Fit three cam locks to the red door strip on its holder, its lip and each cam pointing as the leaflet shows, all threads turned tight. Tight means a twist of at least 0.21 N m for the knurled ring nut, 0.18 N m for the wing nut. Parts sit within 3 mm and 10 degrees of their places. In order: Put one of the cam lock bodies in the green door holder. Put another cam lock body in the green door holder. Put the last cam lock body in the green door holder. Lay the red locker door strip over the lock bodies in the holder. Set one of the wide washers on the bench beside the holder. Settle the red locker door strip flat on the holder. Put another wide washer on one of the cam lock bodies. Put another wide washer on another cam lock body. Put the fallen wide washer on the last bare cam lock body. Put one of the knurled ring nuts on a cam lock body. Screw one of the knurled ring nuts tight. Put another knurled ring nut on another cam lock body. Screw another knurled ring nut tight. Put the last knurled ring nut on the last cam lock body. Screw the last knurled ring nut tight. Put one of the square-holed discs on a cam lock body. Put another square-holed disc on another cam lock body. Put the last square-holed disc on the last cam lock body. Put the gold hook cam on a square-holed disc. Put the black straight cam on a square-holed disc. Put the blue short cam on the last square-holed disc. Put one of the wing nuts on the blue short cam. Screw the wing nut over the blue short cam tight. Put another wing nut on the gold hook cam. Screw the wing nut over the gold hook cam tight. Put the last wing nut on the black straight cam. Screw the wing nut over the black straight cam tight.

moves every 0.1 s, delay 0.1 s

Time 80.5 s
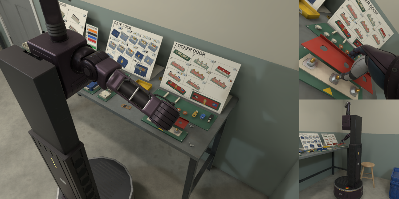C543 R523733468509599513559484579052t513507605i520572606m506572605r492535549l482534544e510650392

R500500501
hold
hold
hold
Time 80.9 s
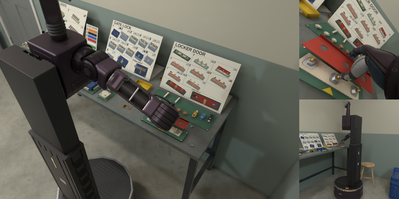C543 R524733468509599513559485579052t513507605i520572606m506572605r492535549l482534544e510650392

hold
hold
hold
R498499499
R496499496
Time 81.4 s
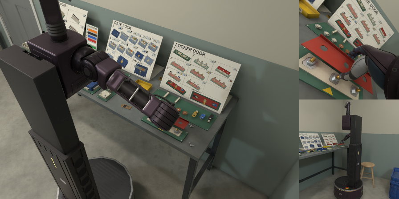C543 R524733468509599513559485579052t513507605i520572605m506572605r492535549l482534544e510650392

R493500492
R491501489501499500500
R490504488502499501500
R491507489
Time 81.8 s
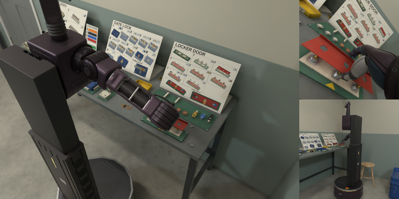C543 R521733465509599514559484579052t513507605i520572606m506572605r492535549l482534544e510649390

R494509493501500501500
R497510497
R499508500
R499505501
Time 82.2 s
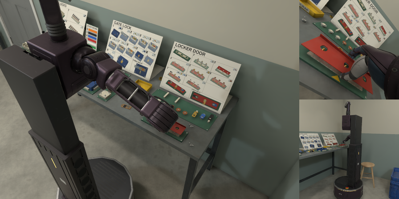C543 R519737462507599515559483579052t513507605i520572606m506572605r492535549l482534544e508651390

hold
R499500501
hold
hold
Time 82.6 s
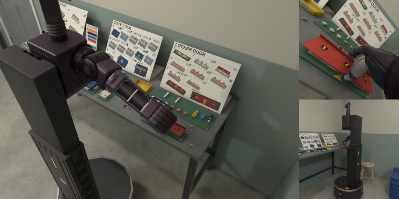C543 R519739462507599515559484579052t513507605i520572606m506572605r492535549l482534544e508652390

hold
hold
hold
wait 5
R500500502499500501500
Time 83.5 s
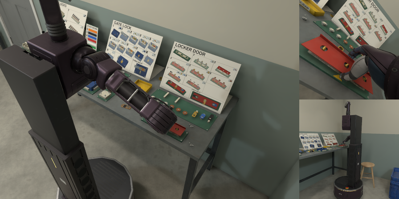C543 R519739462507599515559484579052t513507605i520572605m506572605r492535549l482534544e508652390

R501501502497500503500
R500502502496499504500
R500502502497499503500
R500502501498500502500
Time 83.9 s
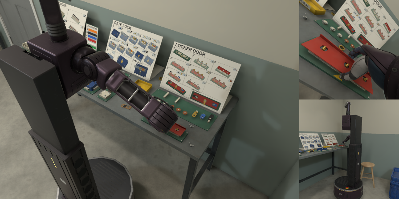C543 R519740463503599511559489580052t513507605i520572605m506572605r492535549l482534544e509652391

R499501500
R498500500500500500500
R498500500502500499500
R499501500503500498500
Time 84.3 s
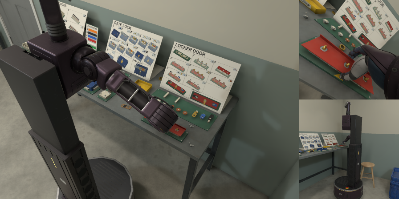C543 R519740462503599511559489580052t512507605i520572606m506572605r492535549l482534544e509652391

R499501500503500497500
R499501500503500497500
hold
hold
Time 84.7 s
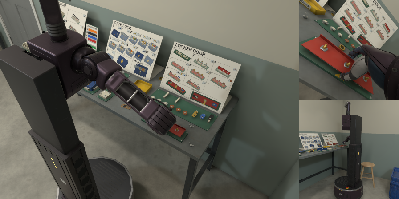C543 R519741462506599515559484580052t513507605i520572605m506572605r492535549l482534544e507654390

hold
R499500501t500504500i500498500m500498500
R499501501501500500500t501500500i500501500m500499500
R499501501t500498500i500502500m500502500
R499501501t500496500i500504500m500504500
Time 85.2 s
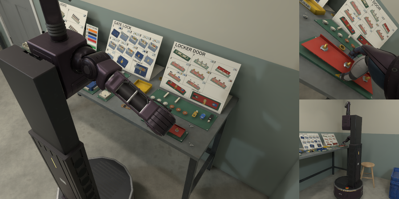C543 R519742462506599516559484579055t513505605i520573606m506573605r492535549l482534544e507654390

Rt500492500i500507500m500509500r500500502l500500501
R500500501m500507500r500499502l500499502
Ri500504500r500498503l501498503
Rt500499500r500499503
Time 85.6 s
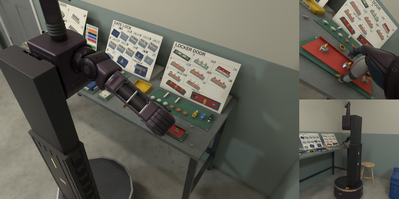C543 R519742462506599516559484579070t513497605i520580606m506581605r492533552l482533547e507654390

Rr500500502l501499502
Rr500500502
Rl500500501
Ri500501500m500499500r500500501
Rt500498500i498503500m499488498
Rt500495499i495506499m498467485
Rt500493499i494507499m499462469r500501501l500500501
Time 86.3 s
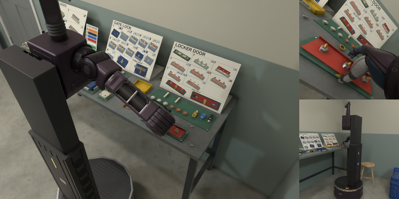C543 R519742462506599516559484579069t513497605i519583606m505573604r492533554l482532549e507654390

Rt500494499i495505499m501469462
R496502497499500500500t500496499i497502499
Rm501486479l500501501
Rm501496491
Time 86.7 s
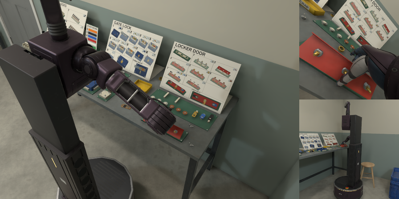C543 R520741463507598516558483580062t513490603i513589604m505540567r492534554l482532550e507654390

Rr500500502
Rm501497494
Rm500496495
Rm500496497r499500503
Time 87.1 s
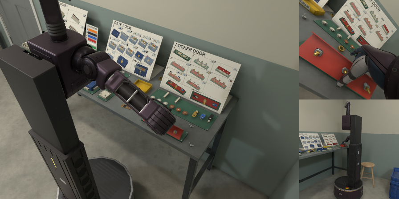C543 R520740463507599516558483580062t513489603i513589604m505539562r492534554l482533550e507654390

Rm500496497
R499501500r500500501
Rm500500502
Rm500501504r500500499
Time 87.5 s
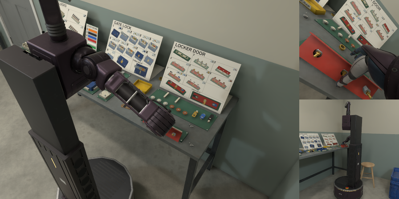C543 R519742462506599516558484580060t513489603i513589604m505535558r491534556l482533550e507655390

Rm500502504r500500499
hold
hold
hold
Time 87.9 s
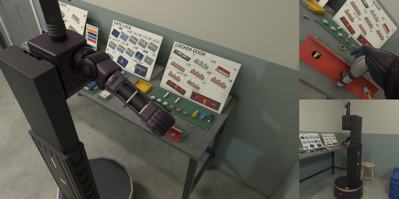C543 R519742462506599516558483580061t513489603i513589604m505537562r492534556l482533550e507655390

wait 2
R500494501t500506501i500494501
R500488503t500511499i499486495
R500482511499498500500t500515492i500484489
R501479523498495500500t500514488i500487487
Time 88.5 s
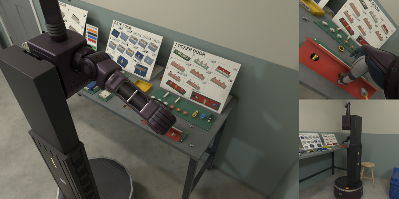C543 R519738464506599516558484580042t513501602i512574600m505537562r492534556l482533550e508652390

R503484541496489500500t500510488i501491491
R505492556494483500500t500505497i500501500
R505497564493478500500t500503499i501497499m500500499r500500499l500500499
R505499565493476500500t500502498i501495499m499500500r500499500
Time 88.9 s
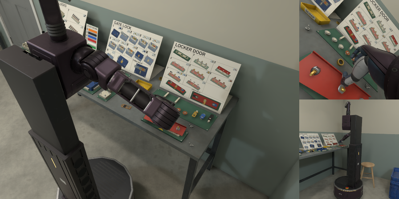C543 R521734486503600508536491593029t513510593i513567592m505537562r492534555l482533550e513656401

R504500561493478501500t500503497i500497498m499500500r500500501e519504558
R504503553494482501500i500497500m500500501r500500501l501500500
R503510537496487500500t500503499i500499500
R501518521497491500500i500496500m501500499r500500498l500500499
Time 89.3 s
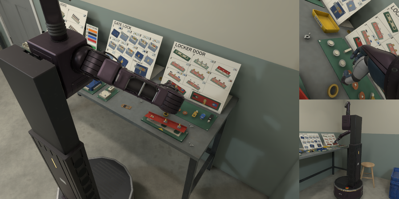C543 R523736503501600501515498599024t513513590i513564591m505537563r492534556l482533550e519658423

R500518508t500502500i500499500m500500499r500500499l500500501
R500512502i500498499l500499500
R499506499500500500500t501503500i501497499m500500498r500501498l500500499
R498502500t501501500i500501500m500500501r500500501l501500500
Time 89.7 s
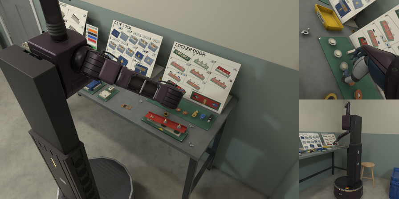C543 R523742505500600500511500599021t513515590i514561591m505537561r492534555l482533550e519660427

Rm500500501r500500501l500500501
Rl500500501
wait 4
R499500499
hold
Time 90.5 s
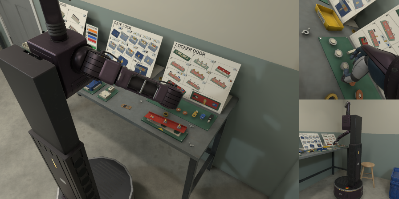C543 R523742505500600500511500599021t514516590i514563591m505537562r492534555l482533550e519660427

hold
R499499500
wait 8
R499502501
R499505502
R499508501
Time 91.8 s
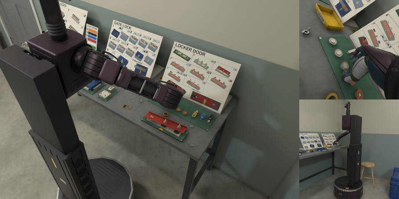C543 R523742505500600500511500599021t514516590i514563591m505537562r492534555l482533550e519661428

R499509500
R499508500
R498506500
hold
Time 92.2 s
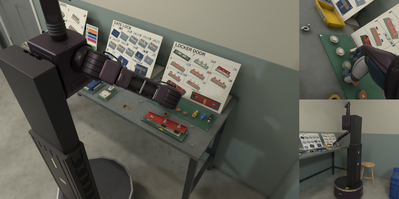C543 R523746506500600500512500599021t514516590i514563591m505537562r492534555l482533550e518663429

hold
hold
Rt500505500i500495500
hold
hold
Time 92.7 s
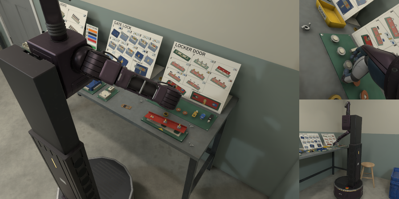C543 R523746505500600500511500599018t514518590i514560591m505537562r492534555l482533550e518663429

Rt500502500i500495500
Rt500502500
Ri500495500
Rt500500499i500499499
Rt500503498i500497498m500500497r500500498l501500498
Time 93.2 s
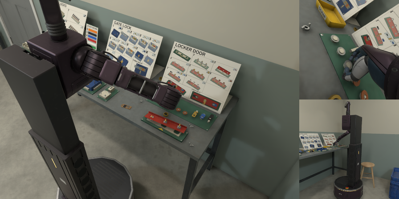C543 R523746506500600500511500599013t514520591i514556592m505537562r492534555l482533550e518663429

hold
Rt501504499i501495499r500500497
Rm500500497l500500498
Ri501494498r500500498
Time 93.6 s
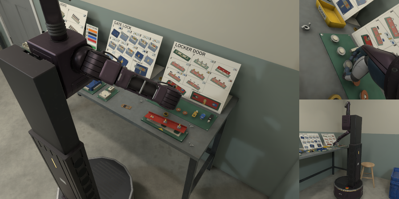C543 R523746505500600500511500599013t514521590i514557592m505537559r492534553l483533548e518663429

Rt500504499m500500497r500500498l500500498
hold
R499497500m500500498r500500498l500501498
R499491500
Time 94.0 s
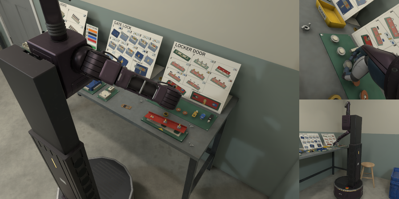C543 R523746505500600500511500599013t515521591i514556592m505537556r492534551l482533546e518663429

R500481498501499500500
R500470493501496501500m500501499r500501499l500501499
R503470482500493500500
R505479470499488500500
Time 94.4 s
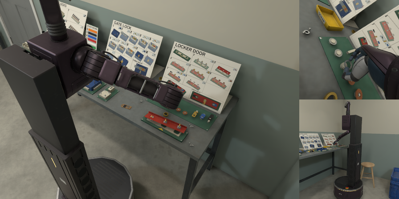C543 R524736502500600501507499600013t515521591i514556592m505537555r492534549l482534544e521655424

R507489461499486500500
R509494460500485501500r500501499
R508497461500484501500
R507498463500483500500e492502471
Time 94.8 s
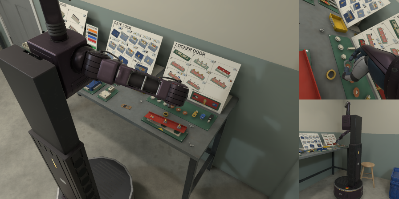C543 R527734489500600500489500599013t515521591i514556592m505538554r492535549l482535544e522647415

R507499460500481500500
R510500450500477500500t499504498
R513499443500474500500
R513500442500476500500
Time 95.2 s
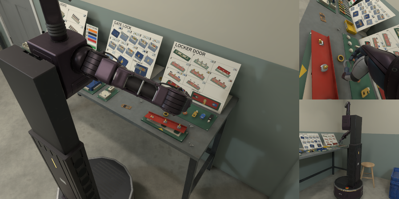C543 R531733470500600500462500593013t514521591i514556592m505538554r492535548l482535544e518646404

R511503449500479500500
R507512463500485500500
R504518477500490500500
R501518490499495500500
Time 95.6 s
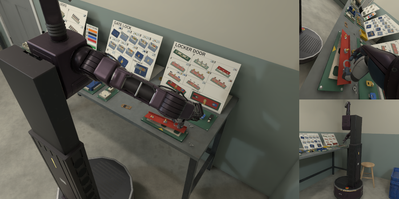C543 R534736452500600501440499580013t514521591i514556592m505538554r492535548l482535544e517648402

R500512497499498500500t500502498i501497499
R499506500m500499501r500500501l500500501
Rt500502499m500499502r500500502
Rl501499501
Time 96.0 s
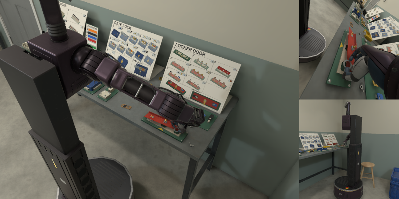C543 R535741450499600500438499578013t514521590i515556592m505537555r492535549l482535544e517650403

R500500501l501499501
hold
hold
hold
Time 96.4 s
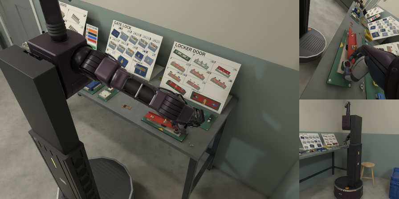C543 R535741450499600500438500578012t514521591i515556592m505537556r492535550l482534546e517650404

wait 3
R498495500
R498489500
R497479500
R493472502500502500500
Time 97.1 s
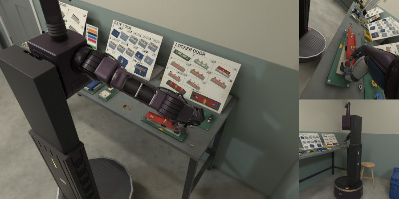C543 R535737450500600500438500578012t514521591i515556592m505537556r492535550l482534546e517647402

R480475512500505500500
R466483523500508500500
R457492531500510500500
R455497533500512500500
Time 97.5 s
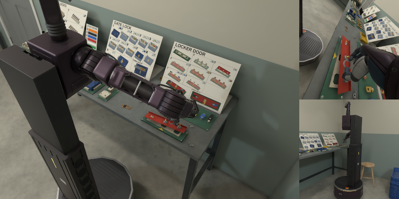C543 R524729458500600500445500584012t514521591i515556592m505537556r492535550l482534546e516640397

R456499532500513500500i500496499
R458499532500514501500t500504498i500495498
R461499530501513501500t501504498i501494498m500500499r499500499l500501499e504506511
R463499527501512500500i501494498e503509511
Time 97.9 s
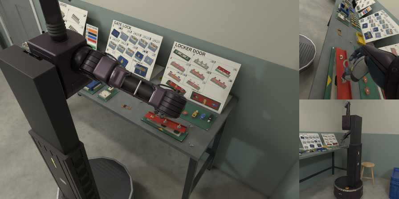C543 R507729470500600499461500592012t514521591i514556592m505537556r492535550l482534545e517643400

R464499526500511500500e499518508
R461500528500512500500m500501499r500500499l500500499
R459501531500514500500
R460506532501515500500
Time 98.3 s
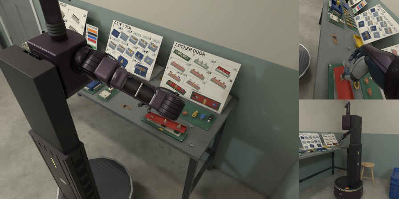C543 R490730483499600500479500598013t515521591i515556592m505538555r491535549l482534544e516653404

R464515529501514499500m500500499
R477528518500511499500
R490536507500508499500
R498536501500505500500
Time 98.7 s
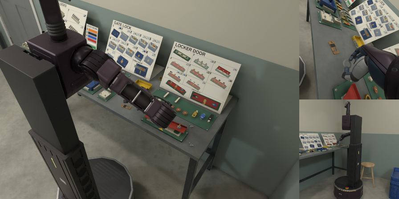C543 R482741489500600500493500600013t515522591i514556592m505537554r491535549l482534544e509670409

R499529500
R500520500
R500512500t499503499
Rt499502499i501496498m500500501
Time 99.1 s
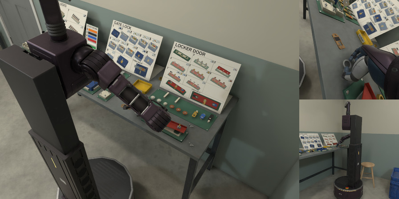C543 R483748489500600500494500600013t515522591i514556592m505537554r491535549l482534544e506674410

R499501501m500500502r500500501l500500501
hold
Rm500500502l501499502
hold
hold
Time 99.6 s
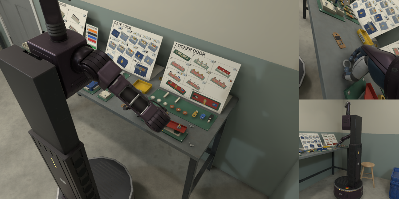C543 R483748489500600500494500600013t514521591i515556592m505537557r491535550l482533546e506674410

hold
R500500501
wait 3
Rt500501499i500498499
Rt499500500i500499500
Rt500498500i500502500
Rt500495501i500505500
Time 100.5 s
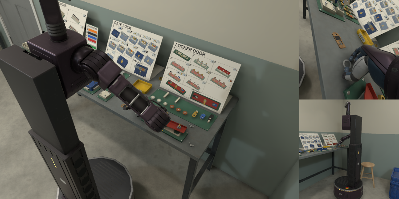C543 R483749489500600500494500600013t514521591i515556592m505537557r491535550l482533546e506674410

Rt499494500i499507499m500500501r500500501l500500501
Rm500499503r500499502
Rm500499504r500498503l500500501
Rm500500504r500498503l500500501
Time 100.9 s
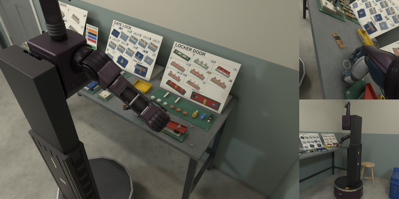C543 R483749489500600500494500600022t513515591i514563591m505537559r492534551l482533547e506674410

Rm500500503l500500501
Rt500501500r500500502l500500501
R499498500l500500501
R499494500l500500501
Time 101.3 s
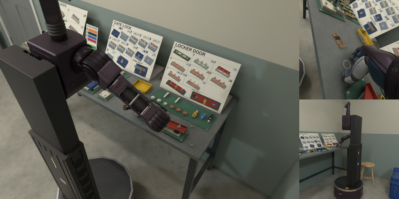C543 R483748489500600500494500600021t513516591i514563591m505536562r492533555l482533548e506674410

R500485500500502500500r500501501l500500501
R501475499500505500500l500500501
R501468497500512500500
R503466495500521500500e499493487
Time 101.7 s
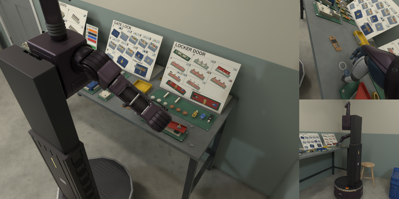C543 R483738488500600500505500600021t513516591i514563591m505536562r492534555l482533549e507671407

R504467494500526500500
R504472495500524499500
R503479496500517499500
R501487498500510500500
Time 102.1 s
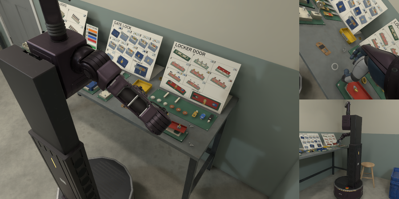C543 R485728486500600500532500595021t513516591i514563591m505536562r492534556l482533549e505671404

R501492499500505500500
hold
hold
hold
